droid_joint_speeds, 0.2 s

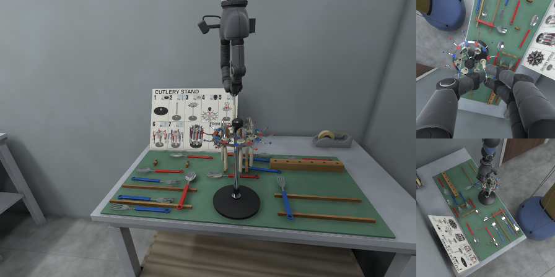R joints 112 50 -120 121 -72 3 144, 652 -295 376, 3 0 -100, 97 25 2, 0, tips 0 -10 175, 15 8 177, -15 7 177. Torso joints 896. Base. Camera 76 -320 504, 88 16 -44, 15 -99 -5

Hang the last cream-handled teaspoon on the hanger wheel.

[-0.05, -0.02, 0.00, -0.05, 0.01, 0.03, -0.03, 1.00, 0.000, 0.000, 0.000, 0.000, 0.000, 0.000, 0.000, 0.000, 0.000, 0.000, 0.000, 0.000, 0.00]
